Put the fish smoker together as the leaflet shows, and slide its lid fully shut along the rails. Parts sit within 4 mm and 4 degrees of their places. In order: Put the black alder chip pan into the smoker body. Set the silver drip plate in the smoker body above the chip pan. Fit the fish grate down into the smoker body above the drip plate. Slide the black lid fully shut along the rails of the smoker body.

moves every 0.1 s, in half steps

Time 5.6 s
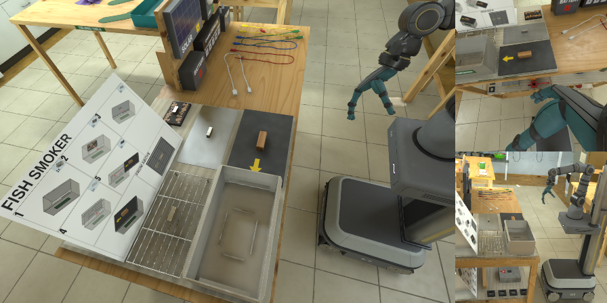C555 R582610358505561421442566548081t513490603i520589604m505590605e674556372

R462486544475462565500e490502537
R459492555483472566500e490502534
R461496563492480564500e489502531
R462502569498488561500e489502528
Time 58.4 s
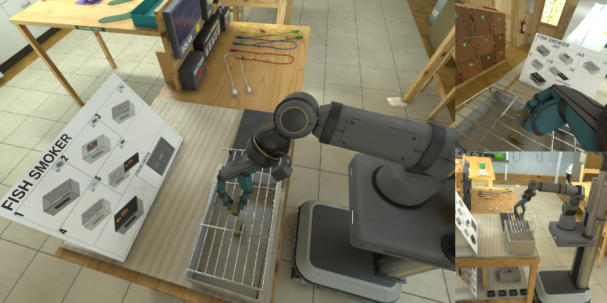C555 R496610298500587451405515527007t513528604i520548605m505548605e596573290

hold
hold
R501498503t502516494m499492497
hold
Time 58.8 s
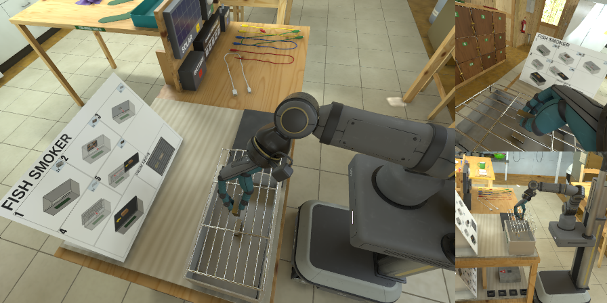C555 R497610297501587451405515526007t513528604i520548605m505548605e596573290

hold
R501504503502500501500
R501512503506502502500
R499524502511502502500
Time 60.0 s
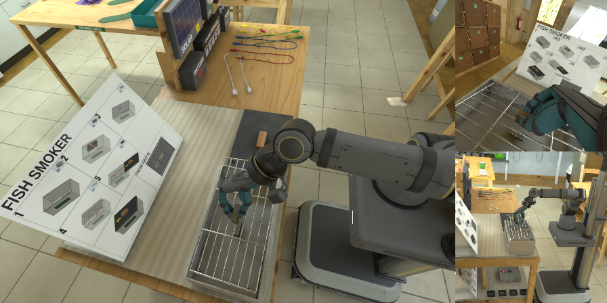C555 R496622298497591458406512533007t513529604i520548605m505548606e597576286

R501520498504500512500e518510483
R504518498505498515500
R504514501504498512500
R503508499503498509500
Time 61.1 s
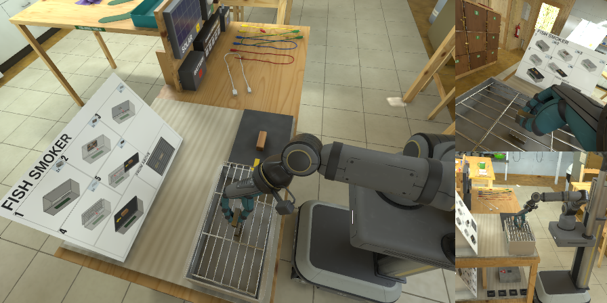C555 R496626297489591461405502532007t513529604i520548605m505548606e600578283

R503506499505496508500
R503516499504494512500
R503524502500496512500
R502530504492498509500
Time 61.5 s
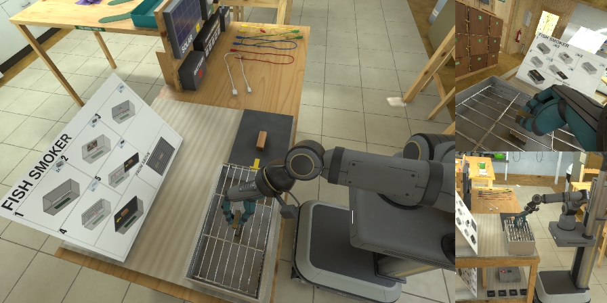C555 R496629296484591462405496529007t513529604i520548605m505548606e602577283

R503532507487498506500
R502534508485500505500
R502536511483500503500
R502538508485500505500
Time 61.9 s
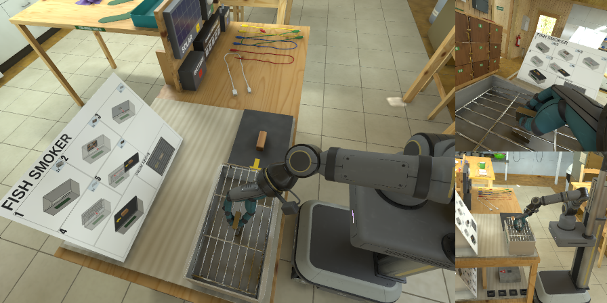C555 R496633297481587454405495530006t515529604i520548605m505548605e601575286

R502534508486500503500t500515495m500491496
R501534506
R501534506t499511496i499494498m499494497
Rt499504499i500498500m499498500
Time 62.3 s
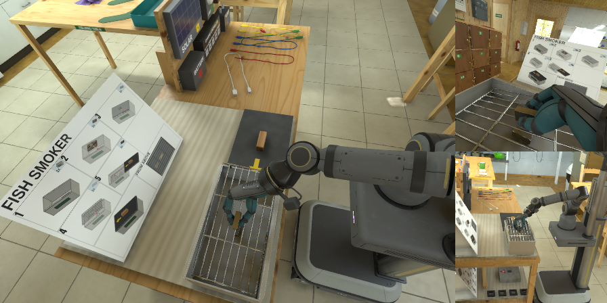C555 R496633297478583450405493530007t516528604i520548605m506547604e600573288

Rt499500500i500501500m499501501
Rt499499500i500502500m499502501
Rt499499500i500502500m499503502
Rt500498500i500503500m499504502
R501530503t499495500i500507500m499509503
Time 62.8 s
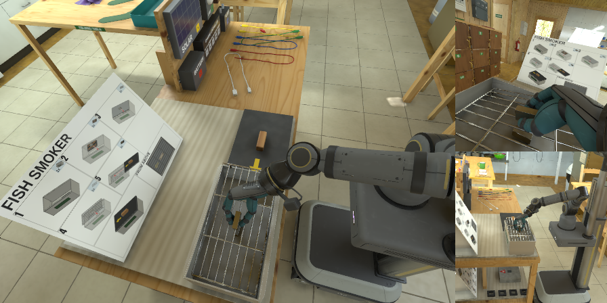C555 R496633297478584450405493530011t516526604i521551605m507547603e600573288

Rt498491500i500508500m499514503
Rt497490500m498516503
Rt496488500i499503500m498518504
Rt495486501m497519505
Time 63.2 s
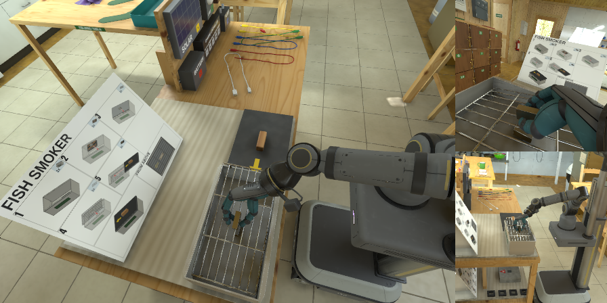C555 R497634297478584450405493530015t516526602i520558605m506549600e600573288

Rt494484502m497521506
Rt494483502m496523507
Rt493482502m497524507
R498526506t493480502m496526507
Rt492479502m495528507
R497526508t491478502m495530507
R497526508t491476502m495532507
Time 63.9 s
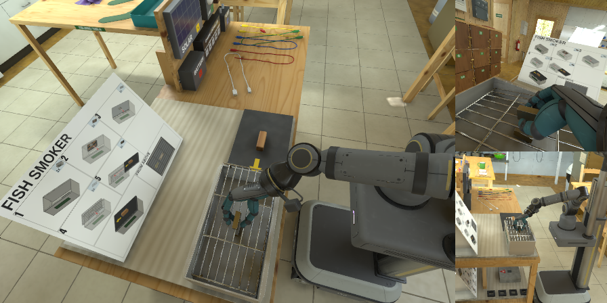C555 R497633297478584450405493530016t515525602i520558605m505550601e600573288

Rt491475502m495533507
Rt490475501m495535506
Rm495536505
Rt489474500
Rm495538505
R497526508t488473499m495539504
R496520507t488472499
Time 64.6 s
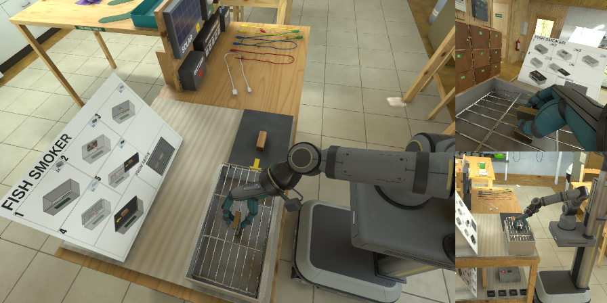C555 R497633297478583449405493530018t515524604i520558605m505552603e600573288

R496512507t487471499m496540503
R492500505t494488499m496539502
R491494503504498493500t500495500m500514504
R491488503512496489500t502504500m501506502
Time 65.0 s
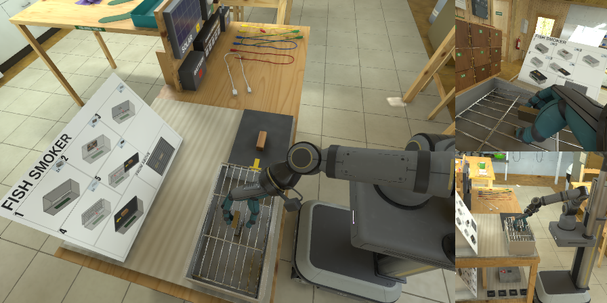C555 R497632297480584450405495530031t510513605i520558605m504555604e601573288

R489488502515494488500t503500500i500497500m502501501
R492486502515494488500t503510499i500495499m501500500
Rt502516497i499493498m500495498
R500496500506496494500t500505500i500503500m500502500
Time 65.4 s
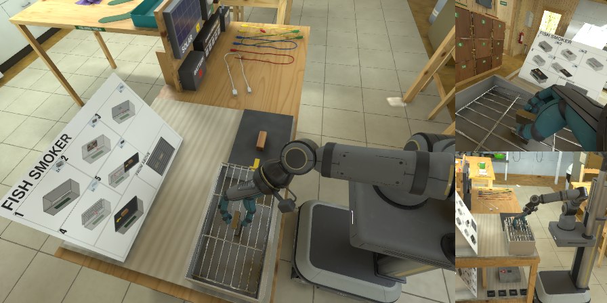C555 R496631297487589457404499527021t513520604i519554605m505554604e600574287

R499498502
Ri501505501
hold
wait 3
Rt500503500i500499500m500499500
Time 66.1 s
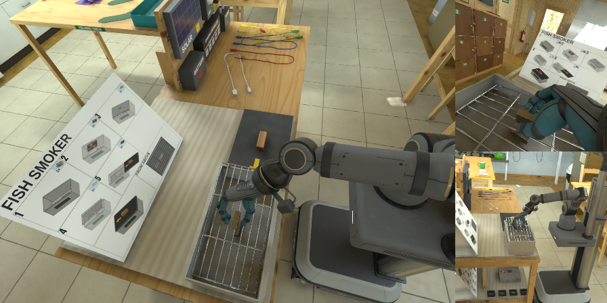C555 R496631297489590458403500526025t512520605i520558605m505558605e599574287

R501502503t501508498i500497499m500497499
Rt500506500i500495500m500495500
Rt500504500
R499502502i500497501m500496501
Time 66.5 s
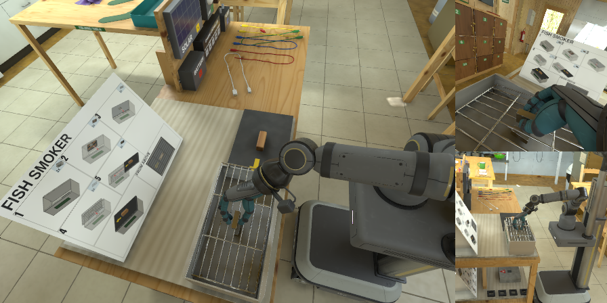C555 R496631297489590457403500526015t513526604i520554605m505554605e599574287

Rt500503500i500496500m500496500
Rt500504500i500495500m500495500
Ri500494500m500495500
Rt500499500i500495500m500495500
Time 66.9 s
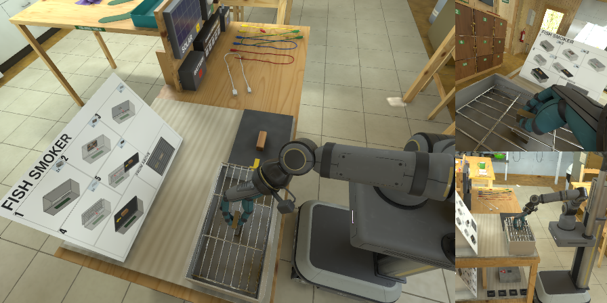C555 R496631297488590457403500526009t513528605i520549606m505549606e599574287

Rt500504499i499498499m500498499
Rt501511497i499496498m500496498
Rt501517494i498494497m499495496
Rt502518493m499493496
R501498498i499492497m499492496
R501498498t502516494i499492497
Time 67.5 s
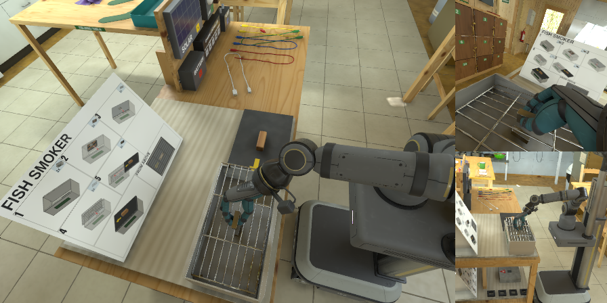C555 R496631296489590457403500526007t513529604i520549605m505549605e599574287

R502500497497500501500
R501504498494500501500
R502508501492500502500
R501508506489500502500
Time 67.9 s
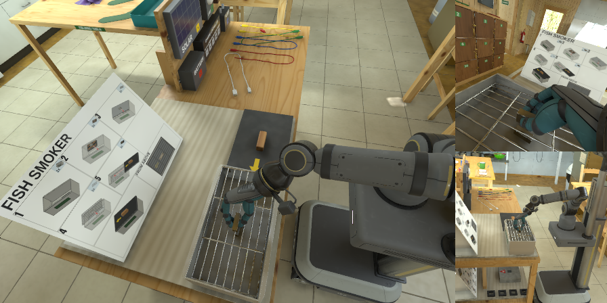C555 R496632296488588455403500526007t513529604i520549605m505549605e599574287

R502510508489500502500
R502508508491500503500
R501508506491500503500
R501506506
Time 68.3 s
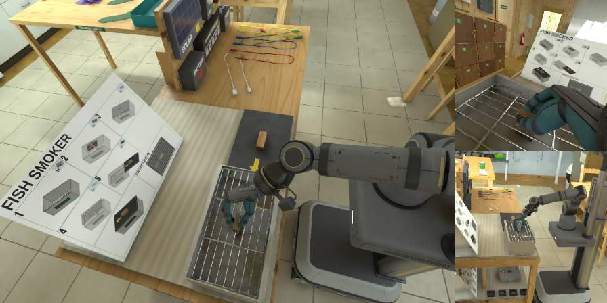C555 R496634296486585450403500526007t513529604i520549605m505549605e599572289

hold
R501500503
hold
hold
R501500503497500501500
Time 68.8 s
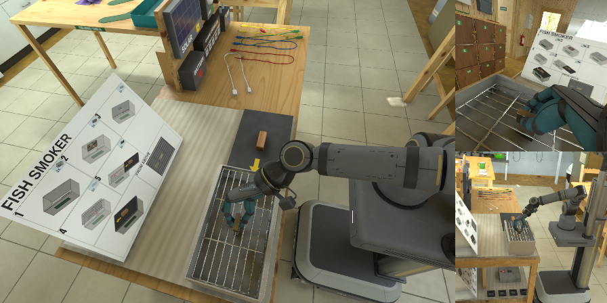C555 R496634296486585449403500526007t513529604i520549605m505549605e598572290

R501502503e498504496
R501506503494502501500
R502510504493502503500
R501512506493502503500
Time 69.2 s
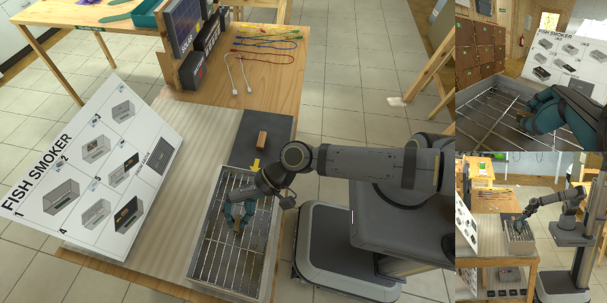C555 R496636296485583447404499526007t513529604i520549605m505549605e598573289

R501512506493502503500
R499510504493502503500
R501510503493500503500
hold
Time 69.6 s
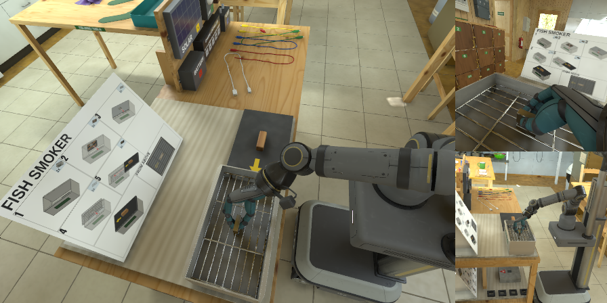C555 R496638297483581444404499527007t513529604i520549605m505549605e597573290

R501502503496500502500
Rt501508498i499496499m500496499
Rt501500500i500499500m500499500
Rt500499500i500501500m500501500
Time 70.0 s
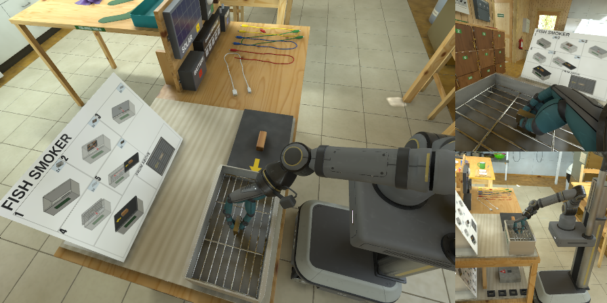C555 R496638297483580443404498527009t513528605i520549606m505549606e597572290

Rt500499500i500502500m500502500
Rt500499500i500503500m500502500
Rt500498500i500503500m500503500
Rt500492500i500507500m500507500
Rt500494500
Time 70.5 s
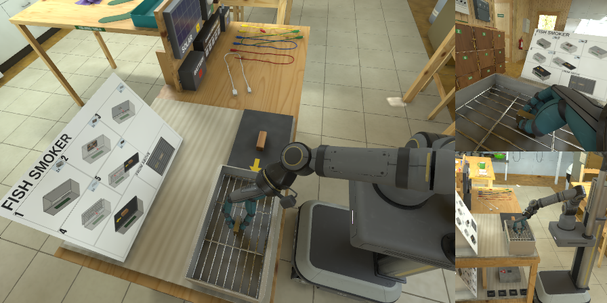C555 R496638297482580443404498527016t512524605i520554605m505553606e597572290

Ri500505500m500505500
hold
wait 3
R501498503
R501496503
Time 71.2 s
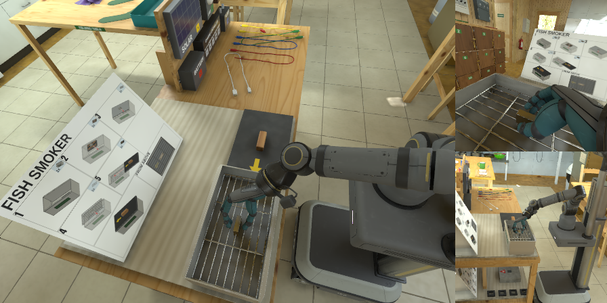C555 R496638297483580443404498527025t512520605i520558605m505558606e597572290

hold
Rm501500500
R499498502
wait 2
R501486506
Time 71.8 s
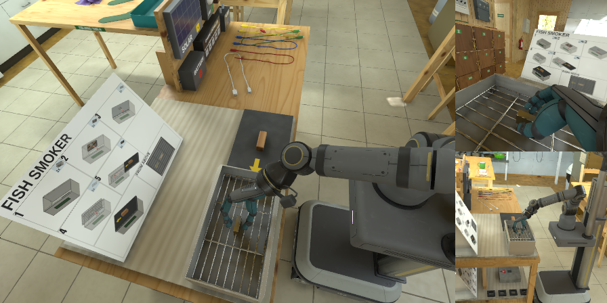C555 R496637297483580443404498527026t512520605i520558605m506558606e597572290

R505474515497500501500
R512464544492500502500
R519464577484500502500
R527464608478500505500e484466557
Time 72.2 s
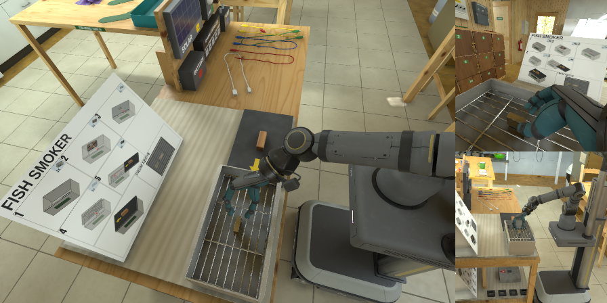C555 R498632304482577439404499527026t512520605i520558605m506558606e598569294

R531464628473498504500t500498500i500502500m500502500e475468567
R536464636472498506500t500492500i500508500m500508500e468470575
R538468639472498506500t500491500i500509500m500509500e461476582
R538480639472498506500e450488580
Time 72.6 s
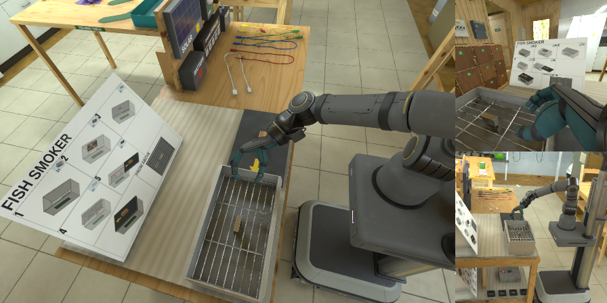C555 R504626325480566428404500527040t512513605i520566606m506566606e593564306

R536496638475498505500e435504577
R536520636483498503500e422520571
R535540633e413534567
R535556630496500499500e409546570
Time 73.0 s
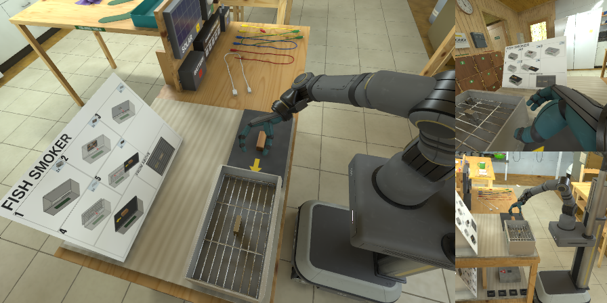C555 R510629347479559422403500526044t512511605i520568605m506568606e582566318

R534562627e414556577
R533562622e423560581
R530558611
R524546587
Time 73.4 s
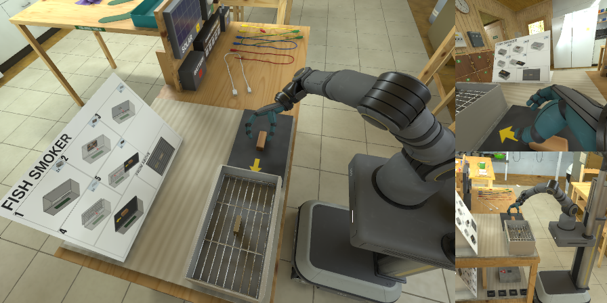C555 R516639366480558421403500525044t512511605i520568605m506568606e569575330

R517532561
R509518534
R503508517
hold
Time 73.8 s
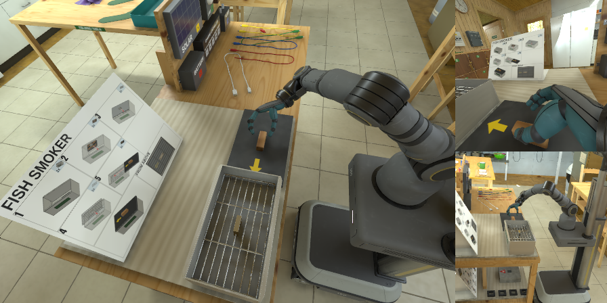C555 R517642372479558421403500526044t512511605i520568605m506568606e565579337

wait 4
R502508501
R502518501
R502532501
R502542501
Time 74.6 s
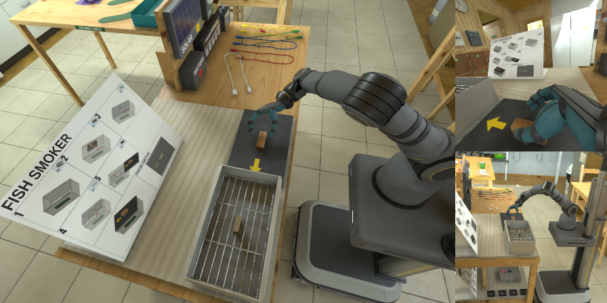C555 R517645372479558421403501526044t512511605i520568605m506568606e564580338

R502540501
R502532501
R502520501502500501500
hold
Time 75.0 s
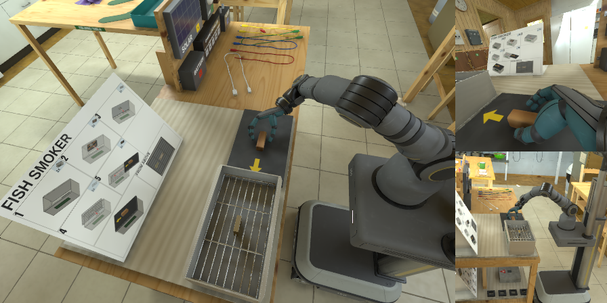C555 R518650372479558422403500526044t512511605i520568605m506568606e563583339

hold
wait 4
R502500501t501504500i500498500m500498500
R502502501498498499500t501509499i499496500m499495499e494508498
Rt500506500i500495500m500494500
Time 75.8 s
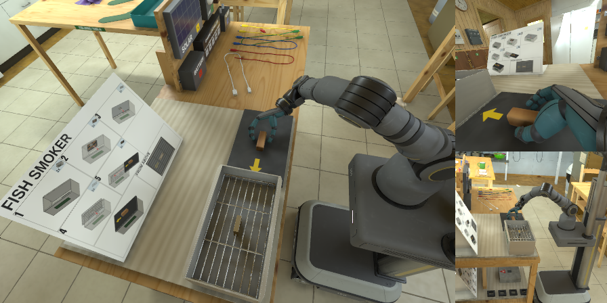C555 R518651372479559422403500526039t513514605i520566606m506566606e562583339

Rt500504500i500495500m500494500
R500500500500500500500t500503500i500495500m500495500
Rt500503500i500494500m500494500
Rt500504500i500494500m500494500
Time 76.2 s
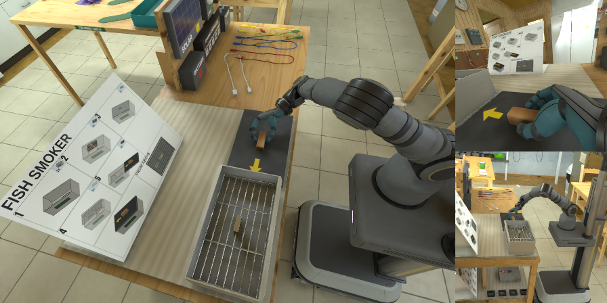C555 R518651372480559421403500525027t513519604i520560606m505559605e562584339

Rt500504500i500494500m500495500
Rt500504500i500494500m500499500
R500498500t500504500i500499499
Rt500507498i499495498m500495498
Rt501516495i498490497m499489496
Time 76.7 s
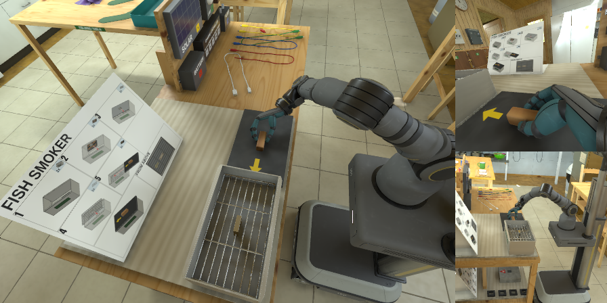C555 R518651372480559422403500525020t513523604i520556605m506556606e562584339

Rt503525490i498485495m499485493
Rm499486494
R502490501t503525490i498486495m499486494
R505478503
R517458511500502500500
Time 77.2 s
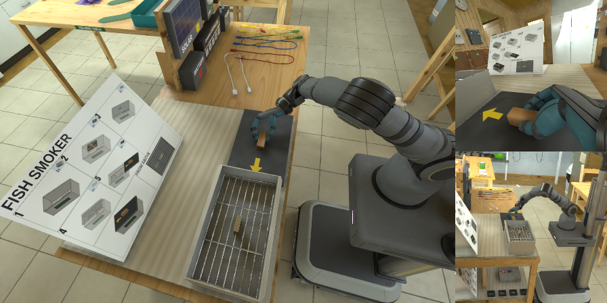C555 R518650372480559422403501525018t512524604i519555605m504555605e562584339

R531438518502504501500
R546416525503506502500
R550402523504508505500e544448483
R540392505504510505500e555440464
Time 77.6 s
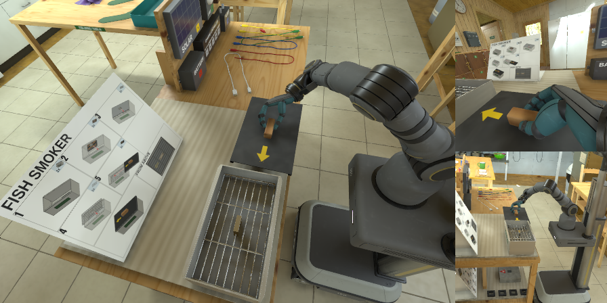C555 R524639376477560423404499528018t512524604i519555605m504555605e568576338

R522392481504512505500e565436444
R505404460505512503500e571438432
R493424448505512503500e569450431
R491452451
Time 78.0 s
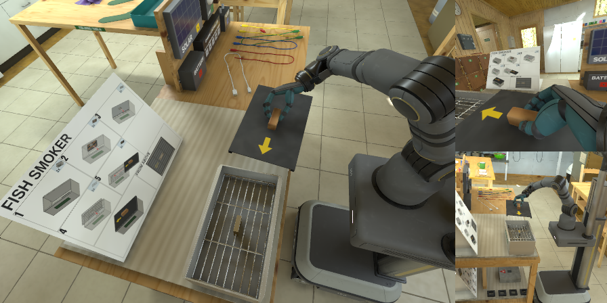C555 R526622370470562427407496536018t512524604i519555605m504555605e578567327

R492472461
R495488478499502502500
hold
R499496497
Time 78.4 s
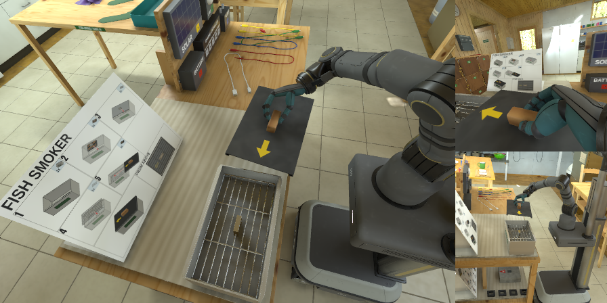C555 R525620366468561428407495537018t512524604i519555605m504555605e583564322

hold
hold
hold
hold
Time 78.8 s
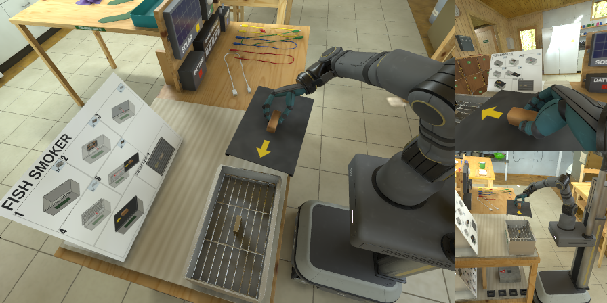C555 R525620366468561428407495537018t512524604i519555605m504555605e583564322

R499504502504500498500
R499512502507500497500
R500520500509500497500
R500524500509500497500
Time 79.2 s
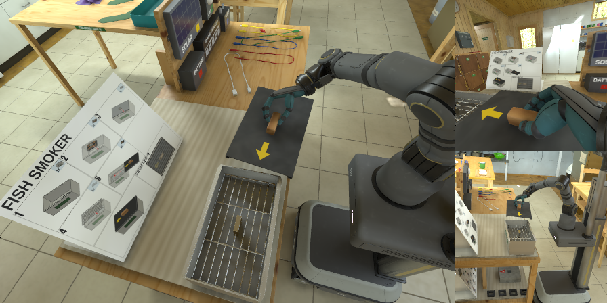C555 R525623366469564430407495537018t512524604i519555605m504555605e582565322

R500526500509500497500
R498526499507502497500
R496520502506506499500
R491512503503510499500
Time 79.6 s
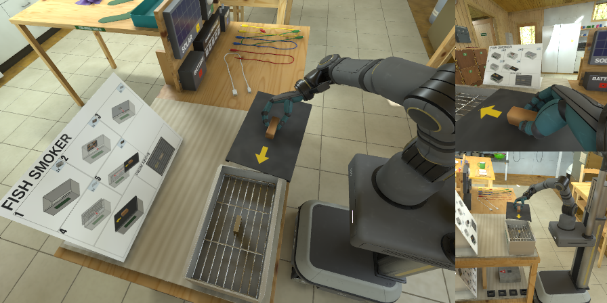C555 R524627365469567433408495538018t512524604i519555605m504555605e581566321

R488504504501512498500
R485500505499514497500
R485500505497512493500
R483500503496510488500
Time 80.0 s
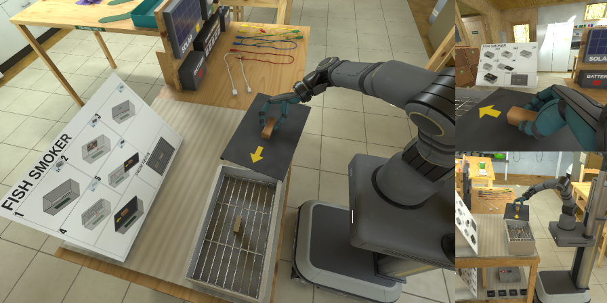C555 R522628366465567435411497545018t512524604i519555605m504555605e581566319

R483500501494504484500
R481500500493498486500
R482498495495492490500
R481498492496490495500
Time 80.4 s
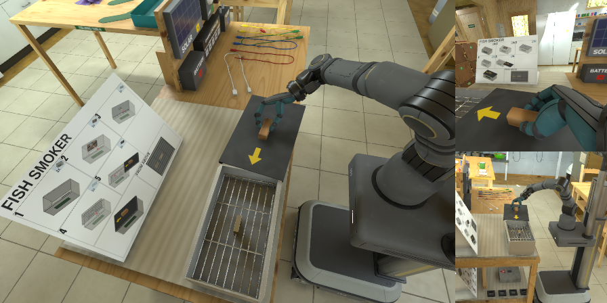C555 R519628365472568432410506543018t510524604i519554605m504555606e579567319

R482498491498488499500
R482498488497488501500t507526490i499487496
R483498489497486501500
R483498489496486502500
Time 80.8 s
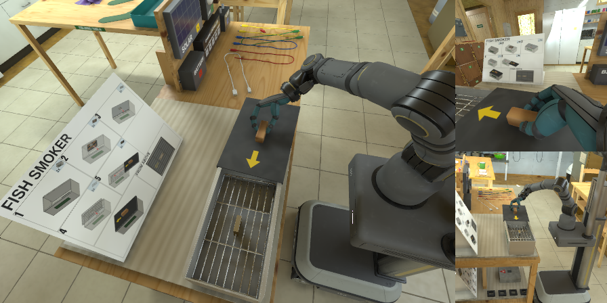C555 R516628363477567429407506536018t510524604i519554605m504555606e577568321

R484498487497488505500
R487498487497488508500
R489498488497490508500e490508505
R490498489498490506500
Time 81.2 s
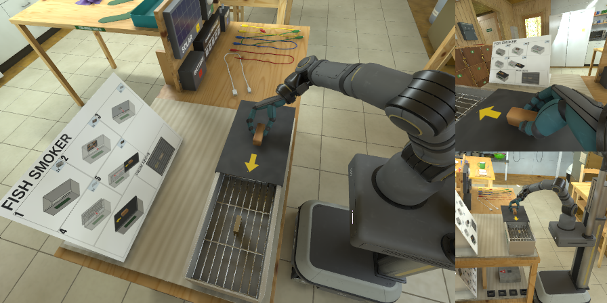C555 R514628361479564426405503530018t511524604i519554605m504555606e576569322

hold
R498496496499496502500
hold
hold
hold
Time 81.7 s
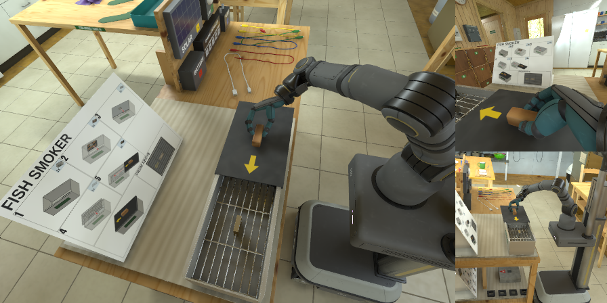C555 R513628360480564426404502528018t512523604i519554605m504555605e575570323

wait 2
R498498492
R495498482
R492496464502500501500
R488496449
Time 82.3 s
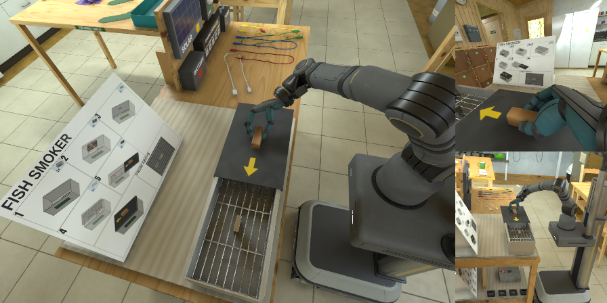C555 R512628357480564426404502528018t512523604i519554605m504555605e576569321

R483496427e534486455
R477496411e539486447
R475496400e543488445
R473496394e547490447
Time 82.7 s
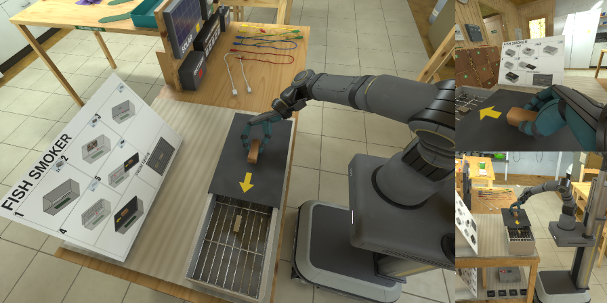C555 R509628344480564426404502528018t512523604i519554605m504554605e582567313

R473496394e546494449
R473496394t506526489
R473496394
R475496393
